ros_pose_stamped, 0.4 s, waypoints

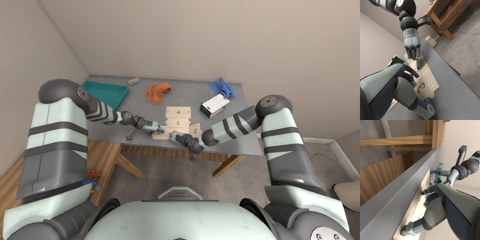R 446 10 8, 64 -11 -76, 19 98 1, 60, tips 11 -11 102, 12 87 104, 5 37 62, -8 34 55. L 460 134 8, 2 -19 -98, -8 98 -19, 38, tips 12 -3 94, 13 -71 93, 5 -37 62, -9 -34 55. Base. Head 0 55. Camera 123 2 632, 57 0 -82, 0 -100 0
right_pose: {position: {x: 0.4464, y: 0.0097, z: 0.0083}, orientation: {x: 0.089, y: 0.933, z: -0.028, w: 0.346}}
right_gripper: {position: 0.0599}
right_thumb: {thumb_x: 0.0111, thumb_y: -0.0105, thumb_z: 0.1020}
right_index: {index_x: 0.0117, index_y: 0.0873, index_z: 0.1036}
right_middle: {middle_x: 0.0050, middle_y: 0.0367, middle_z: 0.0622}
right_ring: {ring_x: -0.0084, ring_y: 0.0339, ring_z: 0.0552}
left_pose: {position: {x: 0.4597, y: 0.1336, z: 0.0081}, orientation: {x: -0.039, y: 0.995, z: -0.095, w: 0.006}}
left_gripper: {position: 0.0378}
left_thumb: {thumb_x: 0.0123, thumb_y: -0.0033, thumb_z: 0.0937}
left_index: {index_x: 0.0128, index_y: -0.0707, index_z: 0.0934}
left_middle: {middle_x: 0.0052, middle_y: -0.0367, middle_z: 0.0624}
left_ring: {ring_x: -0.0086, ring_y: -0.0337, ring_z: 0.0554}
base: {forward: 0.0000, left: 0.0000, turn_left: 0.000}
head: {pan: -0.001, tilt: 0.961}

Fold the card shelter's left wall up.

right_pose: {position: {x: 0.4462, y: 0.0076, z: 0.0013}, orientation: {x: 0.085, y: 0.936, z: -0.031, w: 0.342}}
right_gripper: {position: 0.0430}
right_thumb: {thumb_x: 0.0138, thumb_y: -0.0066, thumb_z: 0.1028}
right_index: {index_x: 0.0169, index_y: 0.0750, index_z: 0.1073}
right_middle: {middle_x: 0.0050, middle_y: 0.0364, middle_z: 0.0631}
right_ring: {ring_x: -0.0082, ring_y: 0.0339, ring_z: 0.0560}
left_pose: {position: {x: 0.4597, y: 0.1266, z: 0.0231}, orientation: {x: -0.043, y: 0.994, z: -0.102, w: 0.004}}
left_gripper: {position: 0.0220}
left_thumb: {thumb_x: 0.0133, thumb_y: -0.0093, thumb_z: 0.0929}
left_index: {index_x: 0.0128, index_y: -0.0707, index_z: 0.0933}
left_middle: {middle_x: 0.0052, middle_y: -0.0368, middle_z: 0.0625}
left_ring: {ring_x: -0.0086, ring_y: -0.0337, ring_z: 0.0555}
base: {forward: 0.0002, left: 0.0001, turn_left: 0.000}
head: {pan: 0.000, tilt: 0.959}
